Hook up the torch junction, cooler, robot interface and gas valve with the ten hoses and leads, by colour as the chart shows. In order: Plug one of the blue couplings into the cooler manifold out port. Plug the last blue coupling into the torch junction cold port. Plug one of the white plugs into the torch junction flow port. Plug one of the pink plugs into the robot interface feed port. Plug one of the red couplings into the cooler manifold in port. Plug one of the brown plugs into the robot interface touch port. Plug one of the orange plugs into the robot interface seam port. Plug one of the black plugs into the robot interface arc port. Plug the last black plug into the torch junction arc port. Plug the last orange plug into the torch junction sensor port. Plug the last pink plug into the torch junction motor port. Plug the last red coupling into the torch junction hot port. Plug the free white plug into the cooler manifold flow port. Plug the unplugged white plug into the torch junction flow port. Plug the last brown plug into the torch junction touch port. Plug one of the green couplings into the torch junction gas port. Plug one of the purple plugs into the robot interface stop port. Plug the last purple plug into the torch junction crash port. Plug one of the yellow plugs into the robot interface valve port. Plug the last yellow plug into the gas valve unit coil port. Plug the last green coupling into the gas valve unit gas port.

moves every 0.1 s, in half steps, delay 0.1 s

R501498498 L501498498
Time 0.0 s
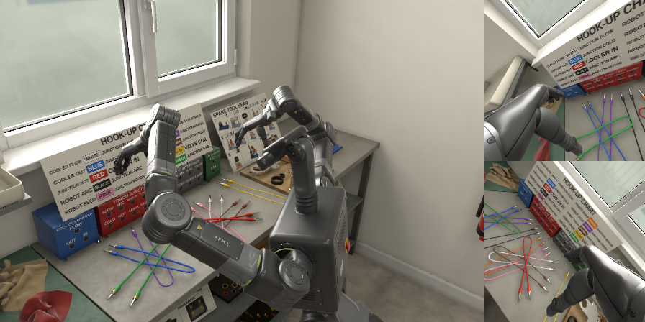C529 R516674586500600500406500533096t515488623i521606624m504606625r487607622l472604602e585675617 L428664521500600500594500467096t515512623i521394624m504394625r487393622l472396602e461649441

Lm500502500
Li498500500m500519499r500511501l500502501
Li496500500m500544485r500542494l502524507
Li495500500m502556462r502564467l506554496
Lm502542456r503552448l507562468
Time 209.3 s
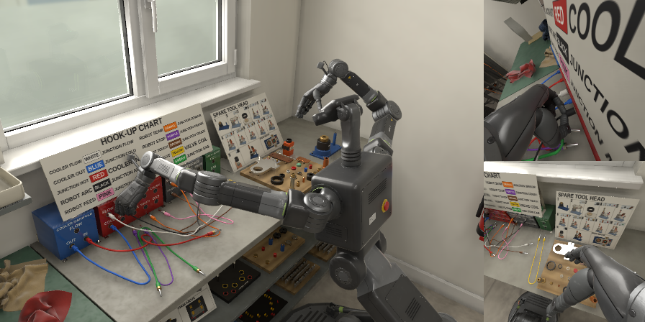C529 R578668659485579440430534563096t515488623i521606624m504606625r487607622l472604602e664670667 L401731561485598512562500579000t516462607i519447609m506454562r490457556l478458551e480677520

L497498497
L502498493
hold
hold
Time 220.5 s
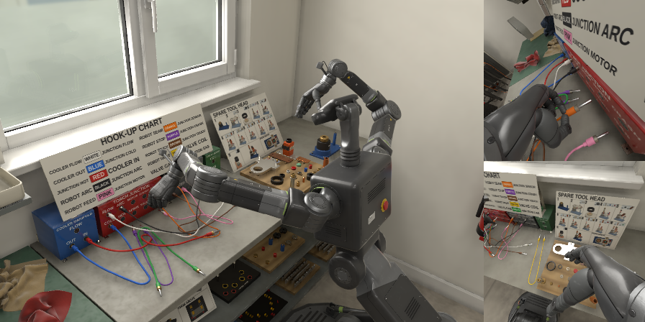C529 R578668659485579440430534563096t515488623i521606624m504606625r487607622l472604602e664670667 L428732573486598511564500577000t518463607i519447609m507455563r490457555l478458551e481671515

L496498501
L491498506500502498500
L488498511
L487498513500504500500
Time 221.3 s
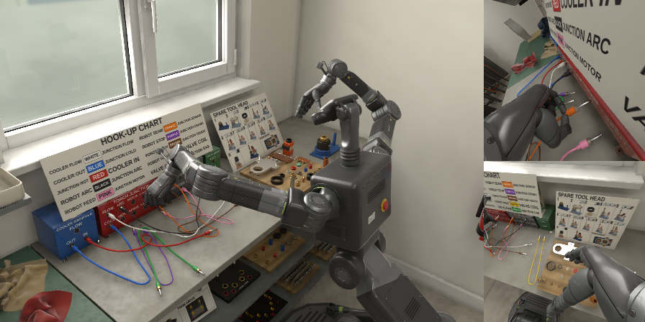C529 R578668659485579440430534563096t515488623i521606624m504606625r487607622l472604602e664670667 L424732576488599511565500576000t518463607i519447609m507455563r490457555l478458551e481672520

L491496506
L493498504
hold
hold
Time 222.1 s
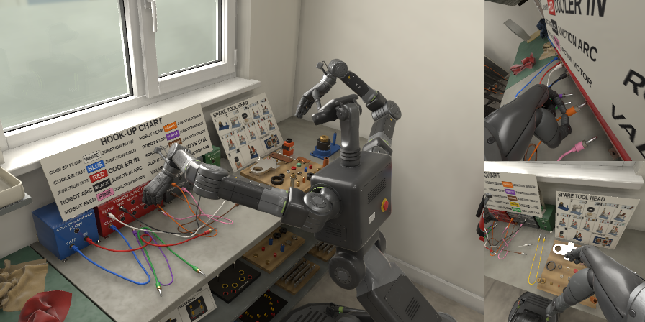C529 R578668659485579440430534563096t515488623i521606624m504606625r487607622l472604602e664670667 L422732578488599511565500576000t518463607i519447609m507455563r490457555l478458551e482673523

L494496501500500502500t504474480i506525478
L491496504
L489496507
L486494510502498501500t505474480
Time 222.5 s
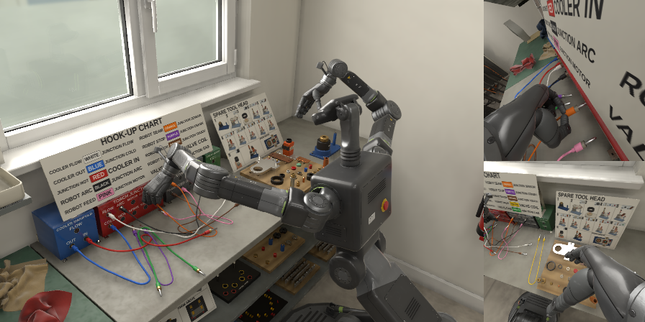C529 R578668659485579440430534563096t515488623i521606624m504606625r487607622l472604602e664670667 L421732578487599511565500576000t517462606i519447609m507455562r490457555l478458551e482673523

L486496510
L486496512
L484496512
L486496512
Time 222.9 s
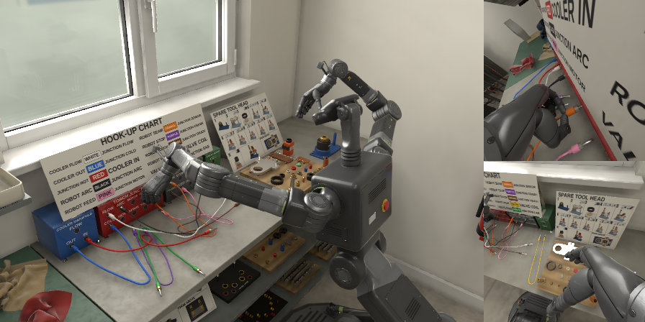C529 R578668659485579440430534563096t515488623i521606624m504606625r487607622l472604602e664670667 L420731580487599511564500577000t517462606i519447609m507455562r490457555l478458551e482674526

hold
L493496504
hold
hold
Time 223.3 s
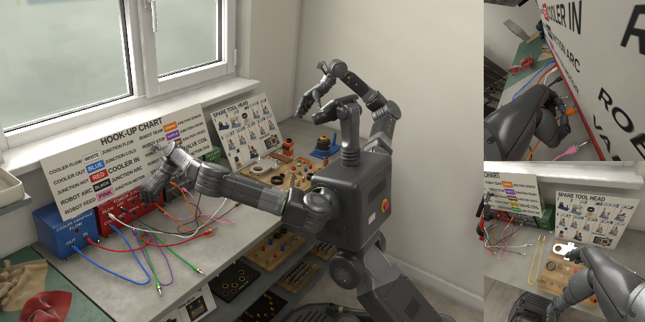C529 R578668659485579440430534563096t515488623i521606624m504606625r487607622l472604602e664670667 L419731581487598511564500577000t517462606i519447609m507455562r490457555l478458551e482674528

hold
L493498504
L487498507
L485498508
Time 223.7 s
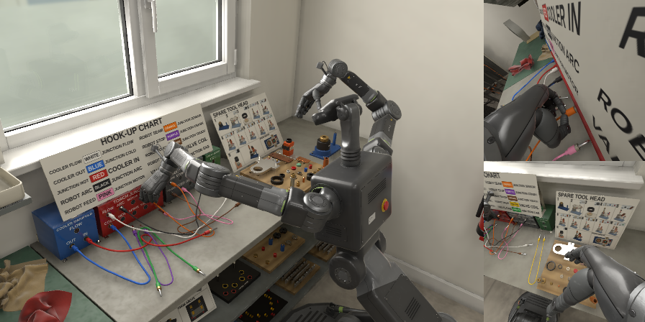C529 R578668659485579440430534563096t515488623i521606624m504606625r487607622l472604602e664670667 L418731581487598511564500577000t517462606i519447609m507455562r490457555l478458551e482674528

hold
L490498502
L494498499
L497498497
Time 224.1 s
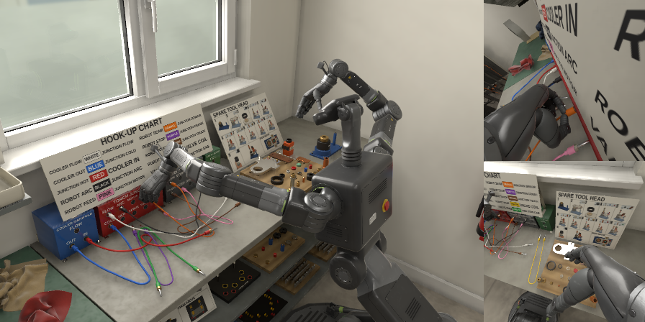C529 R578668659485579440430534563096t515488623i521606624m504606625r487607622l472604602e664670667 L418731581487598511564500577000t517462606i519447609m507455562r490457555l478458551e483675529

L502498493
L502498493
hold
hold
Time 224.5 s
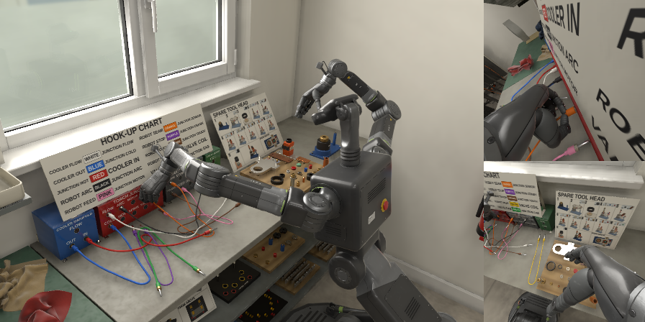C529 R577668660485579440430534563096t515488623i521606624m504606625r487607622l472604602e664670667 L418731581486598512565500576000t517462606i519447609m507455562r490457555l478458551e482674528

hold
hold
hold
hold
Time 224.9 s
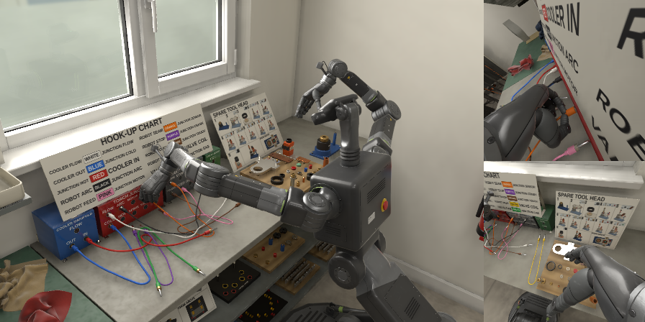C529 R578668660485579440430534563096t515488623i521606624m504606625r487607622l472604602e664670667 L418731581486598512565500576000t517462606i519447609m507455562r490457555l478458551e482674527

L499498496t505474480
Lt503482487i504517486m500501503r500501502l501501502
Lt502496497i501501495m500502507r500502506l501503504
Lt501506500i499490499m500501507r501503507l500501505
L499498496t500508501i498489499m500500505r500501508l500501504
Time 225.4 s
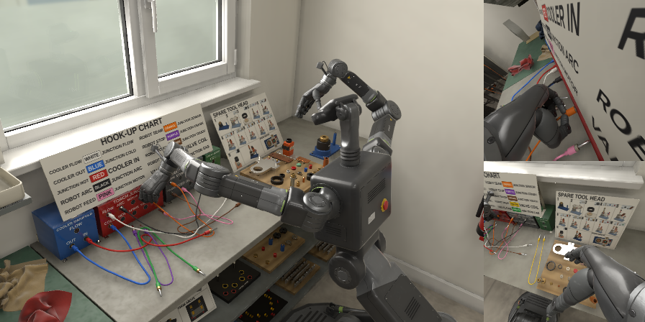C529 R578668659485579440430534563096t515488623i521606624m504606625r487607622l472604602e664670667 L418731581486598511565500576000t517463606i519446608m507457567r490459559l479460554e482674528

Lt500509502i498489500m499499506
L500490498t500505500i499496500l500500502
L505478497t500501499m500500502l500500502
L516462488t500499499m500500501
